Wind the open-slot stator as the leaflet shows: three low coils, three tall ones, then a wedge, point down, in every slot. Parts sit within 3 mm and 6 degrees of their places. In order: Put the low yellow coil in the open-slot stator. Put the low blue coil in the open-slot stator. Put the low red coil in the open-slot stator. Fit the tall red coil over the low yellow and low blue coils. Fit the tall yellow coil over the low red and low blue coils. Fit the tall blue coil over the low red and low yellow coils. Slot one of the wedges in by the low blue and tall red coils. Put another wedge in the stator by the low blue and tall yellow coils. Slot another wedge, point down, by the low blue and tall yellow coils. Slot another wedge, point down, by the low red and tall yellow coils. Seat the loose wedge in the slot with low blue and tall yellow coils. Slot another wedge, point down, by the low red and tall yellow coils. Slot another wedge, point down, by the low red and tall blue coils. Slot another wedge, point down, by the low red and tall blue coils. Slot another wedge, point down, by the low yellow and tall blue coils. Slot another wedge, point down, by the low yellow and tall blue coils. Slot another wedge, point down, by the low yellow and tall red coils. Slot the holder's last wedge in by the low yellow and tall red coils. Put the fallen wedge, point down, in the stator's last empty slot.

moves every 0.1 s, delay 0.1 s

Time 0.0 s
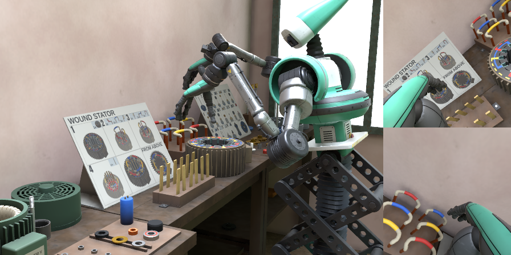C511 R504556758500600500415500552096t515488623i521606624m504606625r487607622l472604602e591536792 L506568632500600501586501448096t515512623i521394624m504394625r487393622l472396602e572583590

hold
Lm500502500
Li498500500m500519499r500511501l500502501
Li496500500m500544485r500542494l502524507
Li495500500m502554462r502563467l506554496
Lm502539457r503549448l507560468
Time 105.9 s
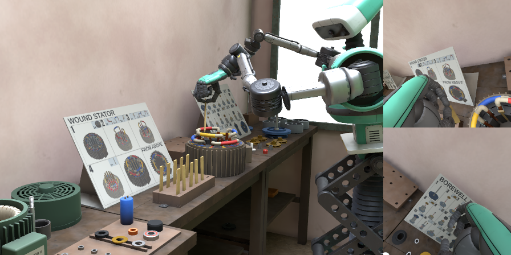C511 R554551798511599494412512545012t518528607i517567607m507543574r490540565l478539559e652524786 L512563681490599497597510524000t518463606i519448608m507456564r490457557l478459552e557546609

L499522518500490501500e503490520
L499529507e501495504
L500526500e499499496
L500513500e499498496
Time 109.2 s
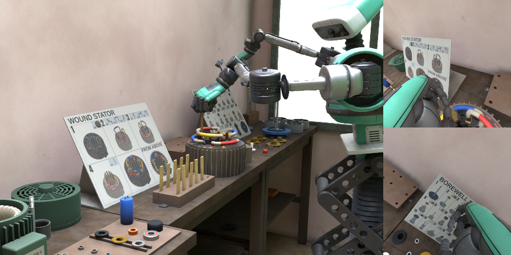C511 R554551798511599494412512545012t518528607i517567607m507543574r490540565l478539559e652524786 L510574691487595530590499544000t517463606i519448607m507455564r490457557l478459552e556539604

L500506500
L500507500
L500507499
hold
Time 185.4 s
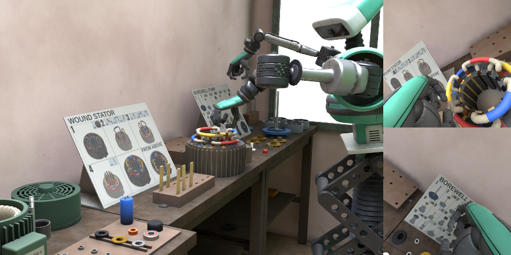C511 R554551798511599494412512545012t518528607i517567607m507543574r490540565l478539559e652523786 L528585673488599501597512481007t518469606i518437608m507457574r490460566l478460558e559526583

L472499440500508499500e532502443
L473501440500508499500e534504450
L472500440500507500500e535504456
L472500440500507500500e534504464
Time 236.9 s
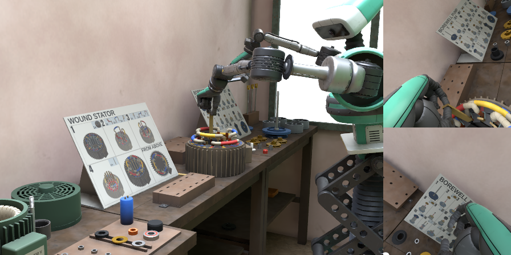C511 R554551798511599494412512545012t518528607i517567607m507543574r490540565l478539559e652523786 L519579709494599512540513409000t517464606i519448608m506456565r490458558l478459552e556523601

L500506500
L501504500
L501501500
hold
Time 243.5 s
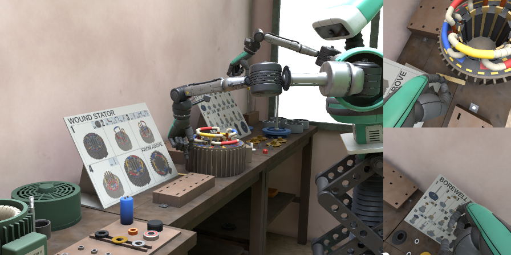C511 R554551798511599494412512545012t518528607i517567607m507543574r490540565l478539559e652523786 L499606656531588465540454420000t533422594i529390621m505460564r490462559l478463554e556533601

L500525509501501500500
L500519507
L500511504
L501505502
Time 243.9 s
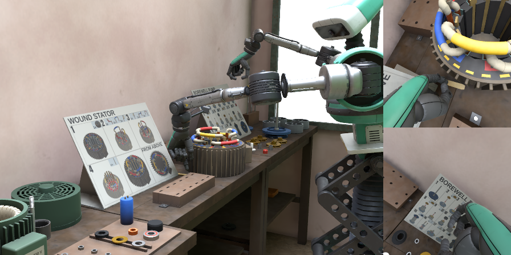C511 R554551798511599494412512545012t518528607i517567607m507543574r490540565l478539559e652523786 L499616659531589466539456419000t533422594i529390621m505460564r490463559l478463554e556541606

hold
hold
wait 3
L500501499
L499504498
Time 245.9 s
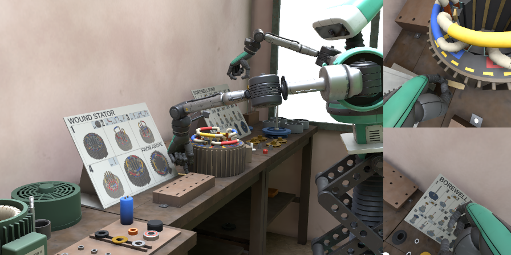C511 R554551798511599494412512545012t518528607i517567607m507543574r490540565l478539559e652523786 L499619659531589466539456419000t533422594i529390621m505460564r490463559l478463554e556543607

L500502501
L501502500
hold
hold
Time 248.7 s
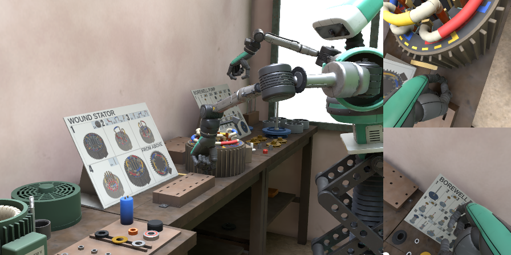C511 R554551798511599494412512545012t518528607i517567607m507543574r490540565l478539559e652523786 L519619644519588457546453424000t533422594i528388621m505460564r490463559l478463554e560534579

L515502493496500503500i501504501
L515502493496500503500
L515501493496501502500
L514501494496501501500
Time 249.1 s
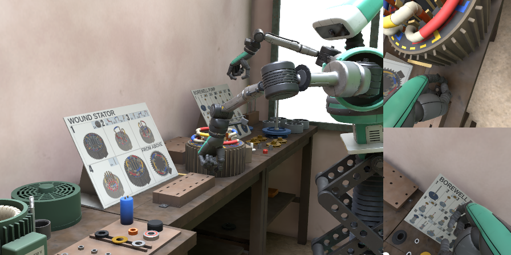C511 R554551798511599494412512545012t518528607i517567607m507543574r490540565l478539559e652523786 L525619642515588454548453426000t533422594i528390621m505460564r490463559l478463554e562532576

L511502495496500501500i501502501
L507502496497500501500
L504502497
Li501502501
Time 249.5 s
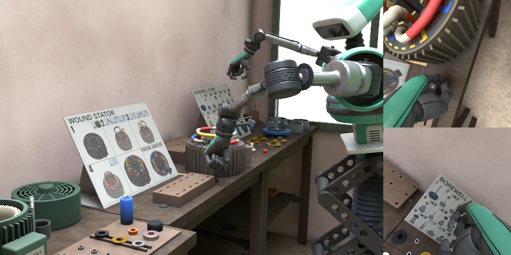C511 R554551798511599494412512545012t518528607i517567607m507543574r490540565l478539559e652523786 L529619640512587452550452427000t533422594i528390621m505460564r490463559l478463554e563531574

hold
hold
L500496499499500500500
L501491498499500499500i502502500
L499483499i501500500
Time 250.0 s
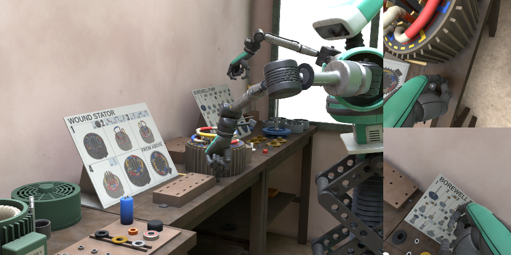C511 R554551798511599494412512545012t518528607i517567607m507543574r490540565l478539559e652523786 L529618640512586451550452427000t533422594i529392622m505460564r490463559l478463554e563531573

L497480500500499500500i500498499
L490486505504498501500
L483497511508496503500i499499500
L476504516512494504500
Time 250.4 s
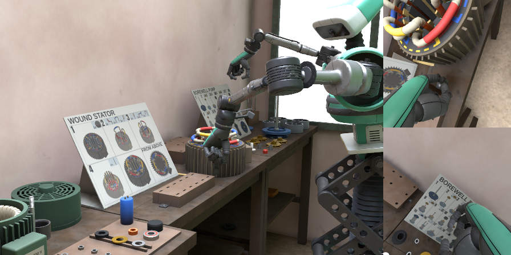C511 R554551798511599494412512545012t518528607i517567607m507543574r490540565l478539559e652523786 L527612641512588455551455427000t533422594i529391621m505460564r490463559l478463554e564529572

L473506519515493505500e499508502
L471506520517493505500e499509502
L471507520517493506500
L472507519516493506500
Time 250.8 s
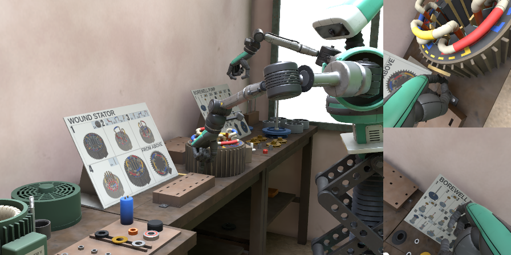C511 R554551798511599494412512545012t518528607i517567607m507543574r490540565l478539559e652523786 L515615650510596475561474425000t533422594i529390622m505460564r490463559l478463554e563532573

L474507518515493505500
L480508515511495504500
L488511511507497503500
L495514508504498502500
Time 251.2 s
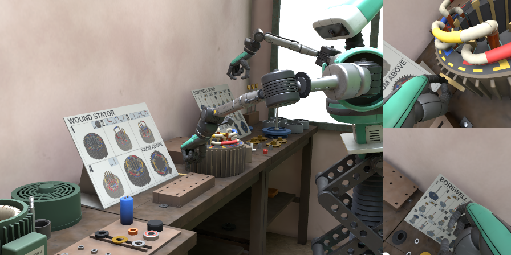C511 R554551798511599494412512545012t518528607i517567607m507543574r490540565l478539559e652523786 L506618657505600492568491427000t533422594i529390622m505460564r490463559l478463554e562538575

L499517506
L501514504
L501509502
L500504500
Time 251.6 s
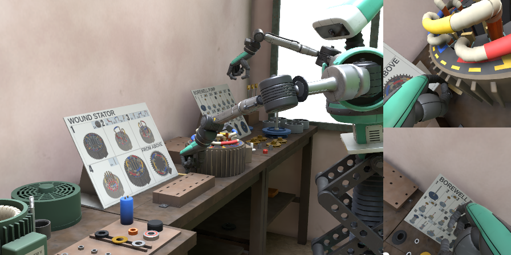C511 R554551798511599494412512545012t518528607i517567607m507543574r490540565l478539559e652523786 L505624659504600495569493428000t533422594i529390622m505460564r490463559l478463554e561541578

hold
L500500500
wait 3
L500501500
hold
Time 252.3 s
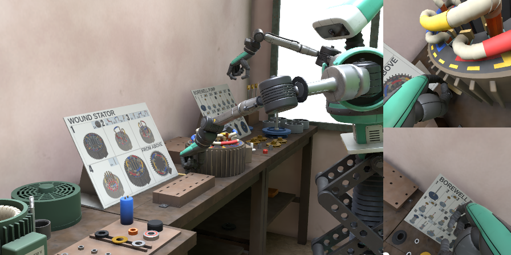C511 R554551798511599494412512545012t518528607i517567607m507543574r490540565l478539559e652523786 L505625659504600495569494428000t533422594i529390622m505460564r490463559l478463554e561542578

L501501500
L501501500i500499499
hold
L500501499
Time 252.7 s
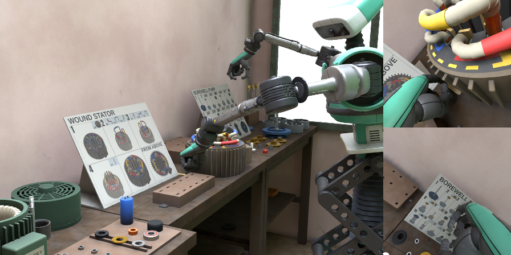C511 R554551798511599494412512545012t518528607i517567607m507543574r490540565l478539559e652523786 L505625660504600495569494428000t533422594i529390621m505460564r490463559l478463554e561542578

L500501498499500501500
L501501496499499503500i500501500
L502501494499498504500
L505501494499497504500i500502501
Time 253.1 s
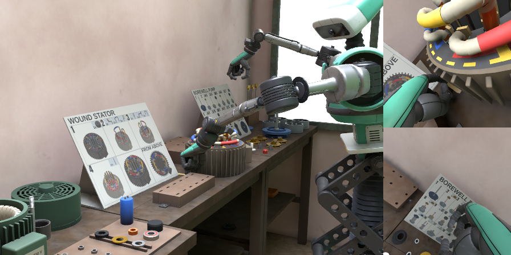C511 R554551798511599494412512545012t518528607i517567607m507543574r490540565l478539559e652523786 L505625659501600495570495429000t533422594i529389620m505460564r490463559l478463554e562542578

L507501494499497505500
L509502495499498505500i499502501
L509501495499498505500
L509501495499498504500i500502501
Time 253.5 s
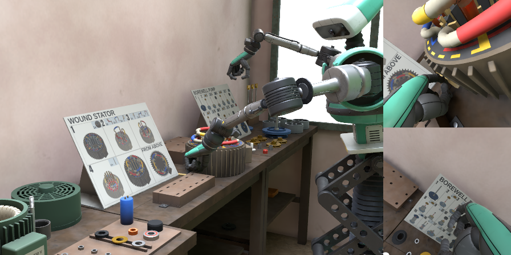C511 R554551798511599494412512545012t518528607i517567607m507543574r490540565l478539559e652523786 L508626656494600494573500431000t533422594i528389621m505460564r490463559l478463554e563543574

L508501495499498504500i500502501
L505501497499498503500
L503500499499499502500i500499500
hold
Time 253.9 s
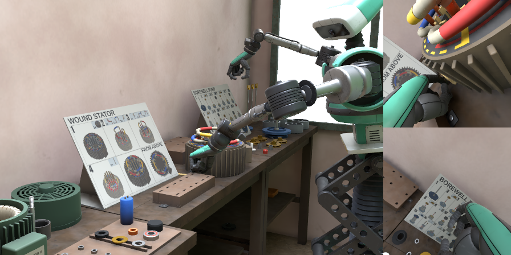C511 R554551798511599494412512545012t518528607i517567607m507543574r490540565l478539559e652523786 L510626655489599492575503433000t533422594i528392622m505460564r490463559l478463554e565545571

hold
hold
L500495499
L500490499
L498483499500501498500
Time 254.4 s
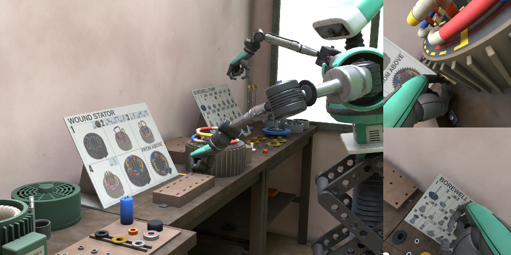C511 R554551798511599494412512545012t518528607i517567607m507543574r490540565l478539559e652523786 L510625654489599492574503433000t533422594i529390622m505460564r490463559l478463554e565545571

L495480500501502495500
L491485503501505490500
L488492506502508486500
L486496508502509483500
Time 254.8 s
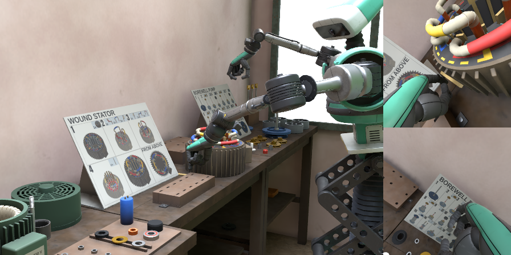C511 R554551798511599494412512545012t518528607i517567607m507543574r490540565l478539559e652523786 L508619655499600493571496430000t533422594i529390622m505460564r490463559l478463554e565540571

L485497508503509482500
L486498508503510482500
L487499508503510483500
L489499508503509485500
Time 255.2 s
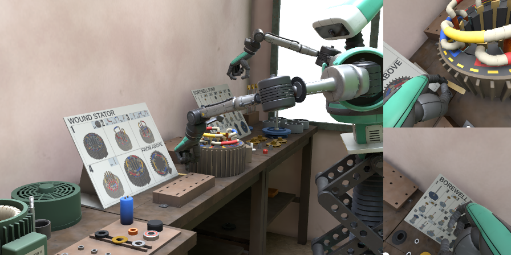C511 R554551798511599494412512545012t518528607i517567607m507543574r490540565l478539559e652523786 L503618658522597495558483421000t533422594i529390622m505460564r490463559l478463554e560542580

L491500508502507487500
L494505507501504492500
L498510507501502496500
L499511505
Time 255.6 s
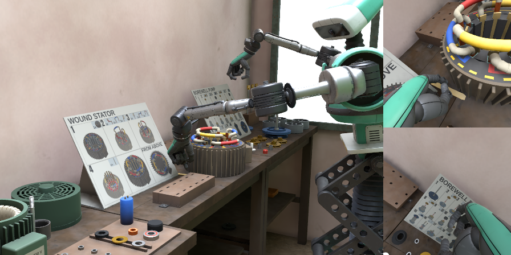C511 R554551798511599494412512545012t518528607i517567607m507543574r490540565l478539559e652523786 L500619662537593495548477415000t533422594i529390622m505460564r490463559l478463554e558547595

L499509504
L500505503
hold
hold
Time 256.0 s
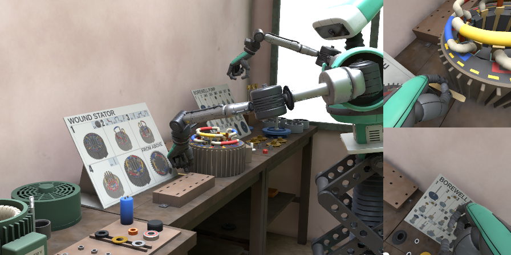C511 R554551798511599494412512545012t518528607i517567607m507543574r490540565l478539559e652523786 L500622663537593496547477415000t533422594i529390622m505460564r490463559l478463554e558550599

hold
L500501499
L500503500
L500505500
L500505500
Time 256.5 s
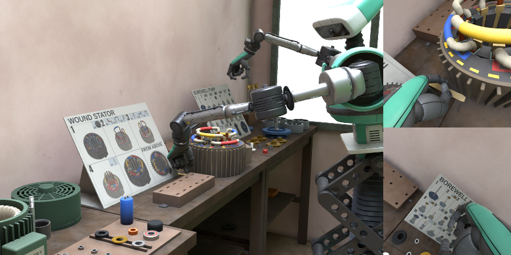C511 R554551798511599494412512545012t518528607i517567607m507543574r490540565l478539559e652523786 L500623663537593496548477415000t533422594i529390622m505460564r490463559l478463554e558550599

L500505500
L500500500
Li500499499
hold
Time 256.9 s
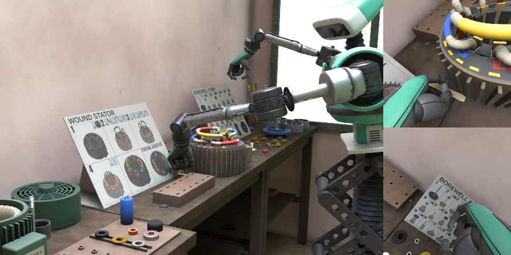C511 R554551798511599494412512545012t518528607i517567607m507543574r490540565l478539559e652523786 L500624663537593496548477415000t533422594i529390622m505460564r490463559l478463554e558551599

hold
hold
hold
L501499499
L501499498499500500500
